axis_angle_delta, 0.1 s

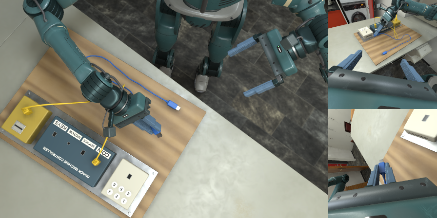R 534 -66 1168, 25 72 -65, 43 -68 -59, 17. L 357 125 1275, 47 -72 -51, -87 -46 -17, 110. Base. Camera 628 -25 2016, -18 -3 -98, -21 98 1

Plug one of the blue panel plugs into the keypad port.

right position: 2.8 -0.9 1.8; rotation: 0.14 0.72 -0.68 25.9; gripper: 0.0
left position: 0.0 0.0 0.0
base: 0.0 0.0 0.0
